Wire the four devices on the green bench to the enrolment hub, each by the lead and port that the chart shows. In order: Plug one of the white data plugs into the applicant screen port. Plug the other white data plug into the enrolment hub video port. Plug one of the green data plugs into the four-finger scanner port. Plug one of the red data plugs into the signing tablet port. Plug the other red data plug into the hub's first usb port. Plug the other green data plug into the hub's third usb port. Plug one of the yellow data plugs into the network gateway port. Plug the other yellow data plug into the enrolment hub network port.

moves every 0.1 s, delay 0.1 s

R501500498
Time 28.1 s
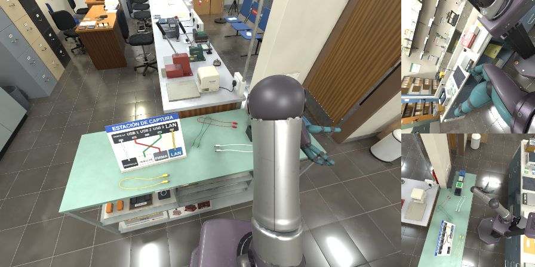C551 R607615331593507463464543417096t515488623i521606624m504606625r487607622l472604602e532554311

Rm500498500
Ri498500500m500481499r500489501l500498501
Ri496500500m500456485r500458494l502476507
Ri495500500m502446462r502437467l506446496
R500499499m502461457r503452448l507440467
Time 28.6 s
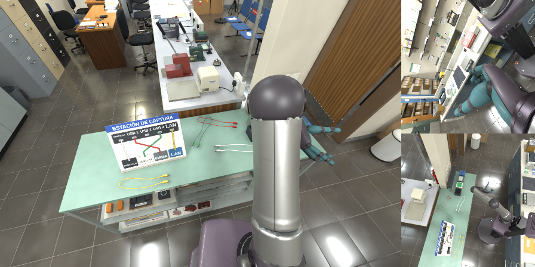C551 R607615331593507463464543417085t515488623i518605624m504570616r487574619l473587608e532554311

Ri498500500m502484471l504464455
Rl501491467
Rm500499494l500501486
Rm500500495r500500495l501500495
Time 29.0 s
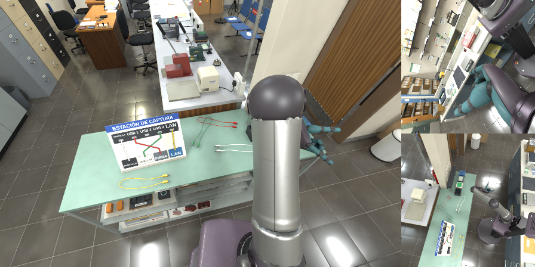C551 R607615331593507463464543417072t515488623i515605624m506543578r490540571l478538564e532554311

Rl501501497 B502498500
Rr500500498 B506493500
Rr500500499 B512486500
B518478500
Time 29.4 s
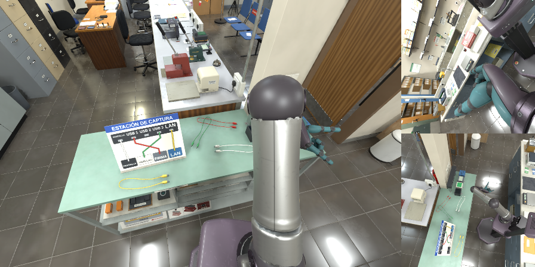C551 R607615331593507464464543417072t515488623i515606624m506543574r490540567l479539560e533554311

B524471500
B529464500
B534459499
R501500499 B538455499
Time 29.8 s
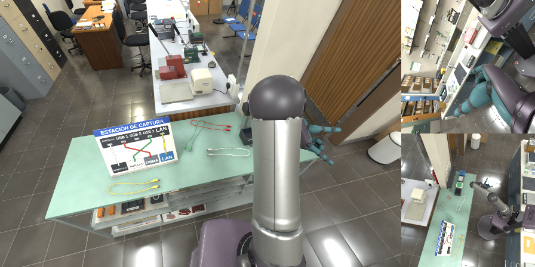C551 R608615331593507464464543417072t515488623i515606624m506543574r490540566l479539560e531554310

B541451500
B544448500
B545446500
B546445499
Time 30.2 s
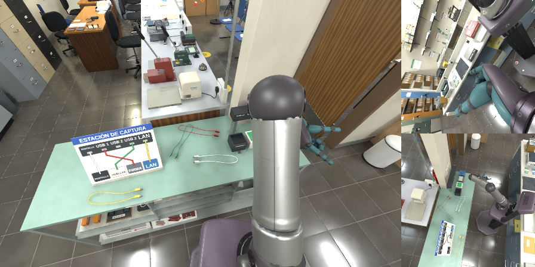C551 R607615331593507464464543417072t515488623i515606624m506543574r490540566l479539560e530554310

B545445499
B545446499
B543449500
B540452500
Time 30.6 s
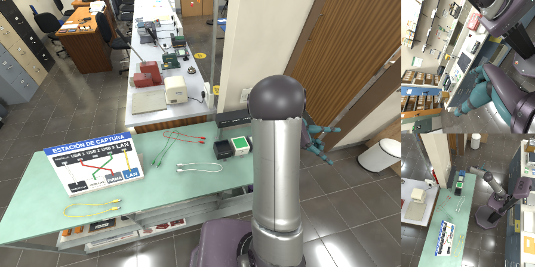C551 R607615331593507463464543417072t515488623i515606624m506543574r490540566l479539560e529554309

B536456500
B533461500
B528466500
B523473500
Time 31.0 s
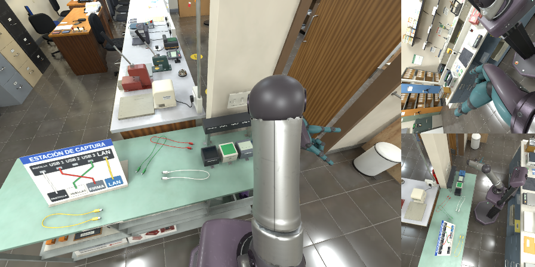C551 R607615330593507463464543417072t515488623i515606624m506543574r490540566l479539560e530554310

B517480500
B511487500
hold
hold
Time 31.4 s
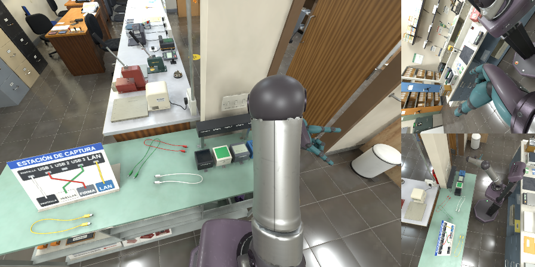C551 R607615330593507463464543417072t515488623i515606624m506543574r490540566l479539560e531554310

hold
hold
hold
hold
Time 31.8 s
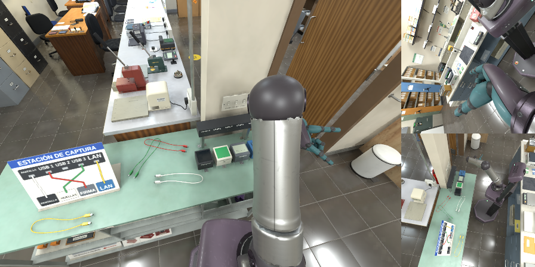C551 R607615331593507463464543417072t515488623i515606624m506543574r490540566l479539560e533554311

hold
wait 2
R501503499e500504501
R501510499e500511501
R501519499e500519501
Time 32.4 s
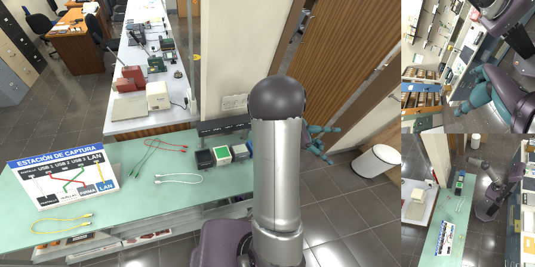C551 R607615331593507463464543417072t515488623i515606624m506543574r490540566l479539560e532554311

R500527498e500525502
R500530498e500528503
R500530498e500528502
R501527499e500527501
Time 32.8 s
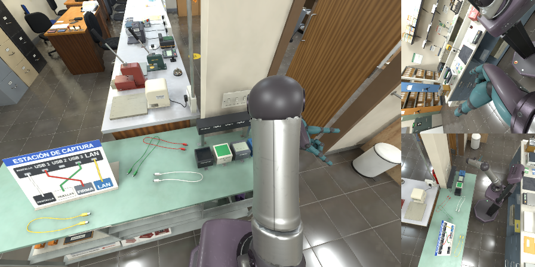C551 R607616331593507463464543417072t515488623i515606624m506543574r490540566l479539560e532554312

R501525499e501526500
R501524498e500526500
R501526498e500527500
R500526498e500528500
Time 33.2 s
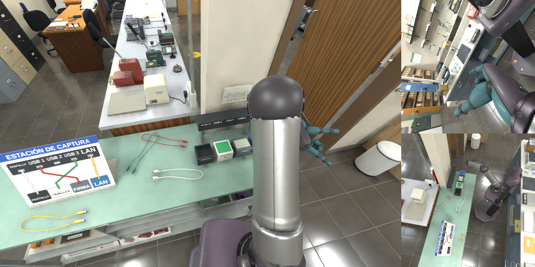C551 R607617331593507463464543417072t515488623i515606624m506543574r490540566l479539560e533555312

R500525499e500527500
R500520499e500524498
R501512499e500516498
hold
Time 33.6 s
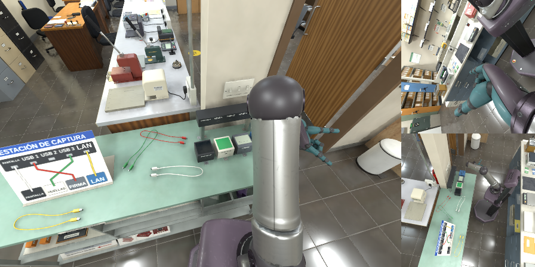C551 R607616331593507463464543417072t515488623i515606624m506543574r490540566l479539560e532554312

hold
hold
R491500500506499499500t500503501i500497501
R480499502514497499500t500512502i500489502
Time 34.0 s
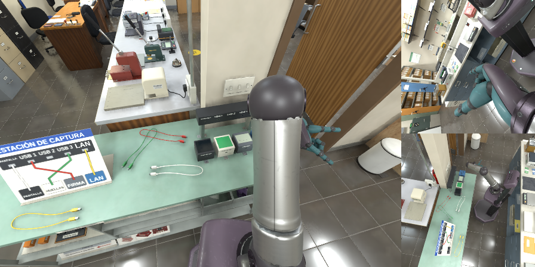C551 R607615331593507464464543417072t515488623i515605624m506543574r490540566l479539560e532554311

R464500504523495498500t500511501i500489501
R452502505530494497500t500512500i500487500
R440508507535496498500t500509500i500489500
R433514509537498500500t500511500i500488500
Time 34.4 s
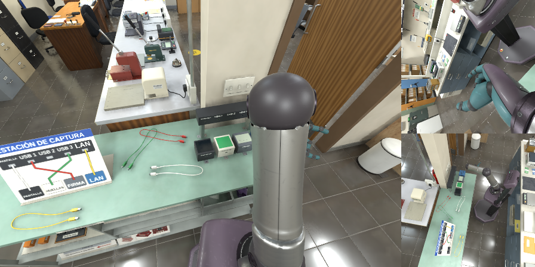C551 R595616333595513472470565430049t515502625i515590625m506543574r490540566l479539560e529548302

R429520510537501502500t500512500i500488500
R428524511536504504500t500510500i500488500
R429527511534507506500t500509500i500488500
R429529511532509508500t500509500i500493500
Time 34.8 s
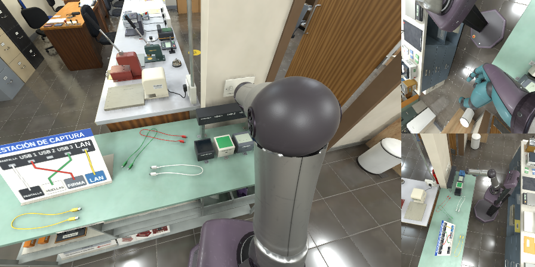C551 R570623337594526479468588464028t515515625i515574626m506543574r490540566l479539560e526541288

R430531511530511510500t500509500i500495500
R431532511529512512500t500502499i500495499e490498487
R432534511527513513500t501516496i502480495m500500498r500501498l500500498
R433535511526514514500t500506499i500495499m500501500r500501500l500499500
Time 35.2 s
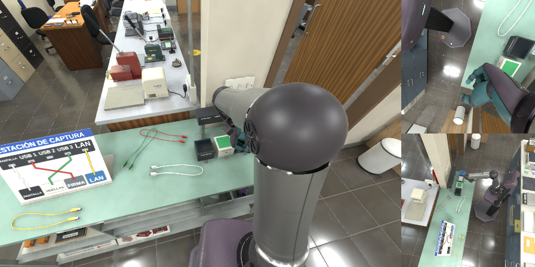C551 R546634341588544480456590501016t515524624i516566625m506543574r490540566l479539559e523539282

R433536511524516515500t501517496i502487496m500500498r500500498l500500499
R434537511522517516500t499495502i498510503m500500502r500500501l500500501
R435537511520518517500
R436538511519518518500
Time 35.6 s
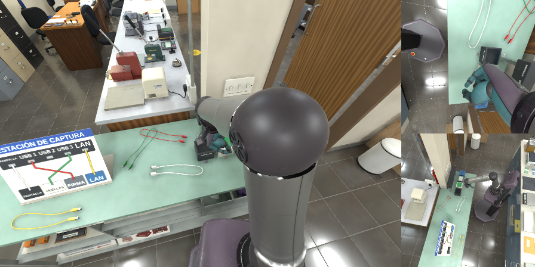C551 R522648345575563479445576534003t515533623i516560624m506543574r490540565l479539559e519540281

R436538511518519519500
R436539511517520520500i500501500
R437540511515522522500
R438540511514523523500
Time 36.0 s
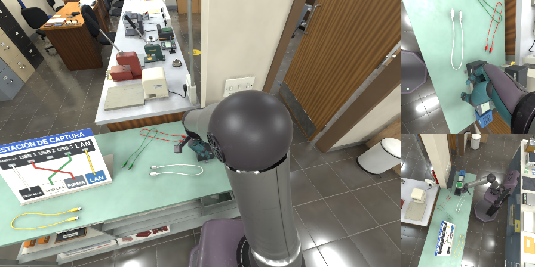C551 R498661349554582479441554560012t515527625i515566626m506544575r490541566l479539560e513543284

R439541511513524524500
R439540511512525525500
R440540511511526526500
R442539511510526528500
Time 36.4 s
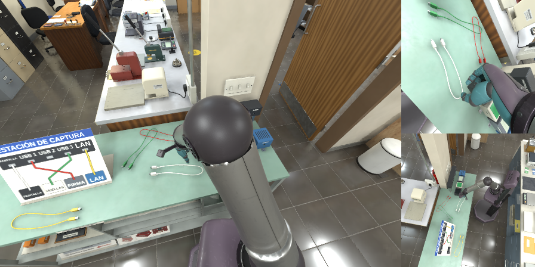C551 R475676352523595481450528582013t515527625i515566626m506544575r490541566l479539560e504549289

R446538510508526528500
R450535509507526529500
R456531508505525528500
R463526506504523526500
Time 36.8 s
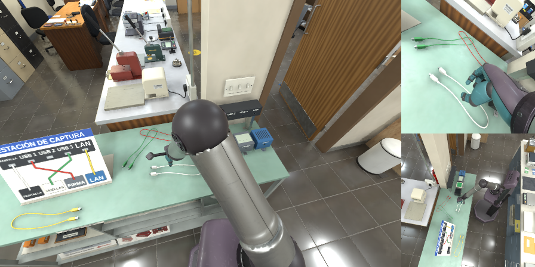C551 R455688356486598488472508596013t515527625i515566626m506544575r490541566l479539560e498558298

R472520505503519521500e504528534
R480514503502514516500
R489507501502508509500
R496503500501504504500
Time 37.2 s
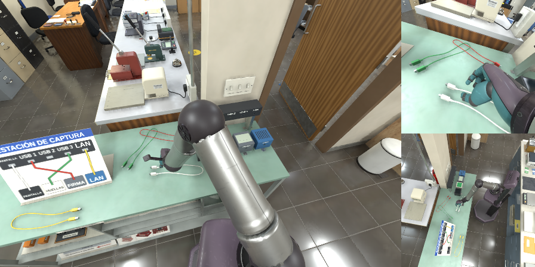C551 R444695358461592496492501600013t515527625i515566626m506544575r490541566l479539560e498567310

hold
hold
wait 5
R502498498
hold
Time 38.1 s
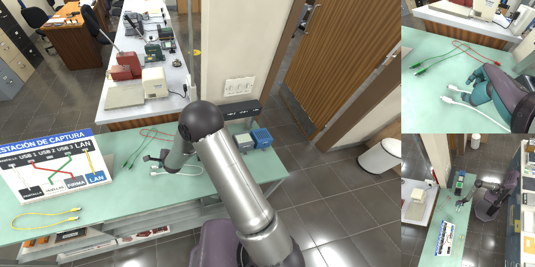C551 R443695358460591497494500600013t515527625i515566626m506544575r490541566l479539560e498569311

hold
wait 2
R500500498t500499500i500502500
R498501498
R496502497
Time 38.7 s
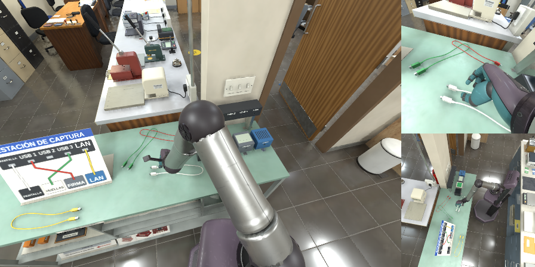C551 R443695358460591497494500600013t515527625i515566626m506544575r490541566l479539560e498568311

R494502497
R494501497
R494501497
R495502498
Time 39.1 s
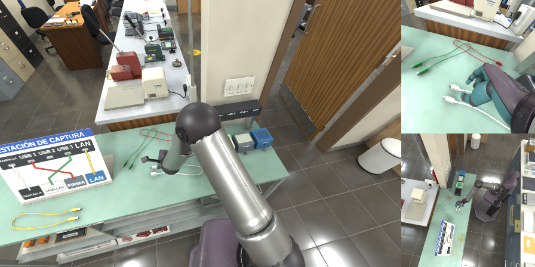C551 R441696357460591497494500600014t515526625i515567626m506544575r490541566l479539560e497569311

R495502498
R495502497500501501500
R494502497
R494502497
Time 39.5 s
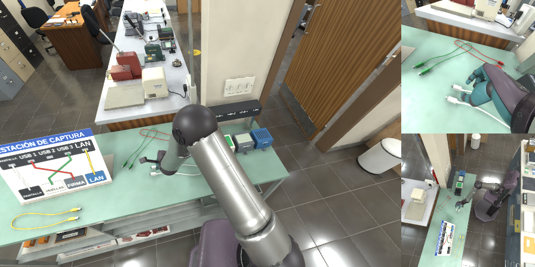C551 R439697356459591498494500600014t515526625i515567626m506544575r490541566l479539560e494571310

R494502497
R495502497
R495502497
R495502497500501500500
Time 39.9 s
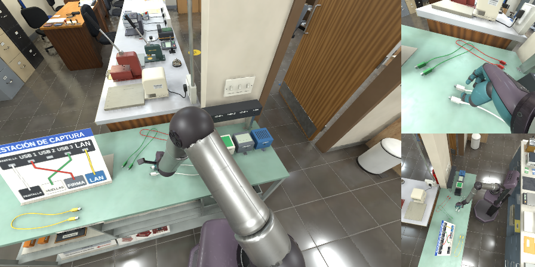C551 R437698356459591498495500600014t515526625i515567626m506544575r490541566l479539560e493572310

R495502497
R496503498
R497504499
R498504500
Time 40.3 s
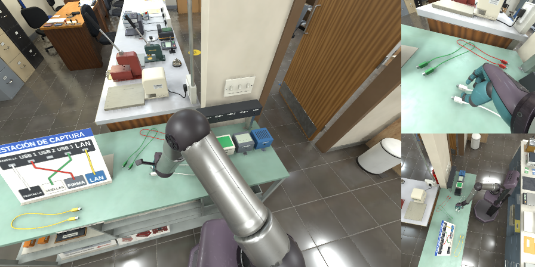C551 R435699355459591498495500600014t515526625i515567626m506544575r490541566l479539560e491573309

R499504500
R500504501
R501504501
R501504501
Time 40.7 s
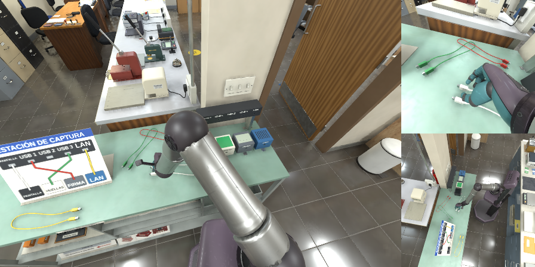C551 R435701356459591498495500600014t515526625i515567626m506544575r490541566l479539560e490574309

R501504501
R501505501
R501504501
R501504501
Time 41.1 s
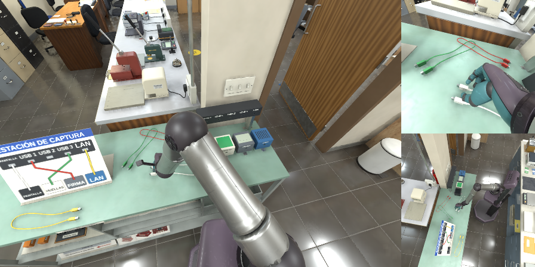C551 R435703356459591498495500600014t515526625i515567626m506544575r490541566l479539560e490576311

R501504501
R501505501
R501505501
R501505501
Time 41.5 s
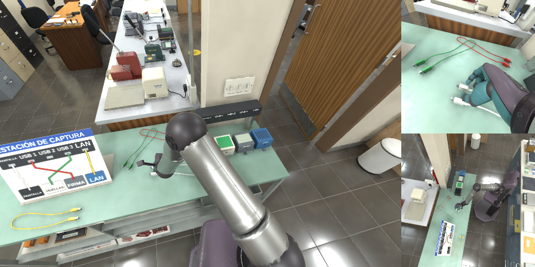C551 R435705357459591498495500600014t515526625i515567626m506544575r490541566l479539560e490578312

R501504501
R501504501
R501504501
R501504501
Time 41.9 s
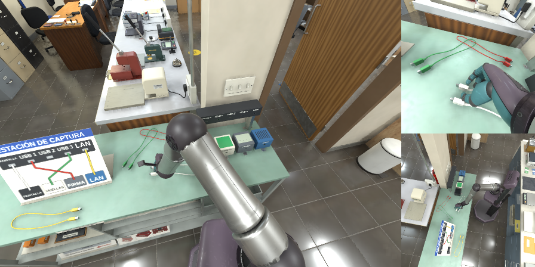C551 R435706358459591498495500600014t515526625i515567626m506544575r490541566l479539560e490579313

R501504501
R501504501
R501505501
R501505501
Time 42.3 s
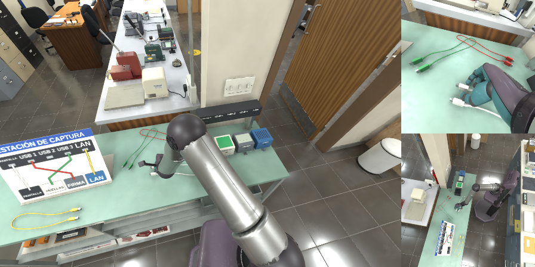C551 R435708359459591498495500600014t515526625i515567626m506544575r490541566l479539560e489581314

R501505501
R501499499
hold
hold
